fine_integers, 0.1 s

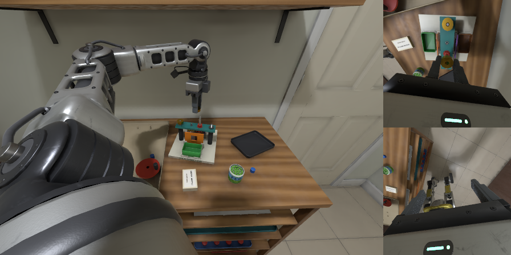R 361 -181 365, 0 0 -100, 0 -100 0, 110. L 421 475 200, 0 0 -100, 86 51 0, 29. Base. Head 53 37. Camera 92 70 494, 48 64 -60, 80 -60 0
36063,-18062,36521,31413,-6,1,11000,42107,47504,19994,15561,27268,50,2883,0,0,0,9299,6471

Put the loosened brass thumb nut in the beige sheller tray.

36073,-18072,36518,31410,-6,7,11000,38857,51176,18994,19418,24665,44,21,0,-3,-1,9280,6470
